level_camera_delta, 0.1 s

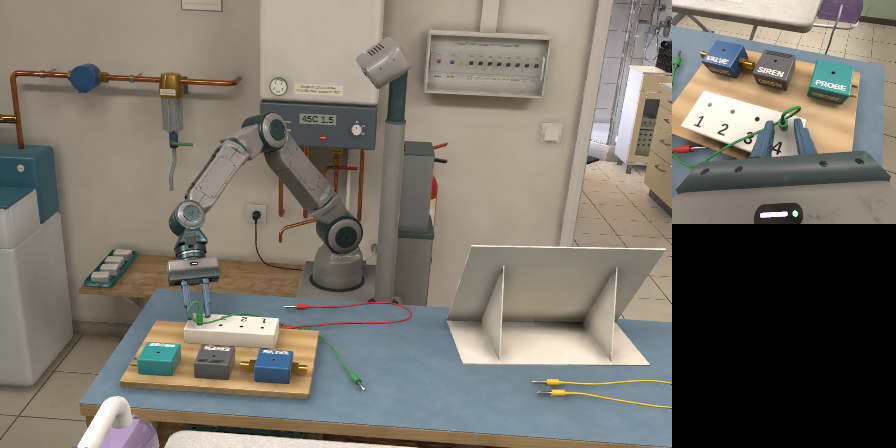R -274 766 1401, 21 73 -65, -95 0 -31, 28. Base. Camera 1705, 1 36 93, 100 -4 0

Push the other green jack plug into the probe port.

R498478513 B500500500
